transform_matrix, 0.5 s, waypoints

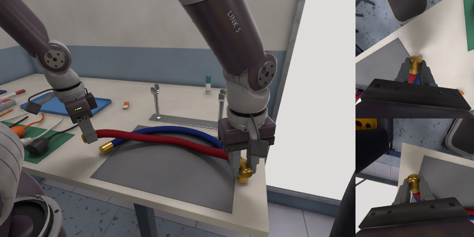R 385 -428 88, 8 -6 -99, -51 85 -10, 26. L 341 -13 89, 7 -6 -100, 52 86 -1, 26. Camera 36 -452 405, 77 40 -50, 44 -90 -4
right matrix: -0.853 -0.515 0.083 0.385 -0.520 0.852 -0.064 -0.428 -0.038 -0.098 -0.994 0.088; gripper: 0.026
left matrix: -0.853 0.517 0.073 0.341 0.514 0.856 -0.055 -0.013 -0.091 -0.009 -0.996 0.089; gripper: 0.026

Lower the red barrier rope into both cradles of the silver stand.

right matrix: -0.702 -0.654 0.283 0.463 -0.709 0.682 -0.180 -0.444 -0.076 -0.327 -0.942 0.177; gripper: 0.000
left matrix: -0.627 0.735 0.258 0.411 0.734 0.668 -0.118 0.024 -0.259 0.115 -0.959 0.177; gripper: 0.000
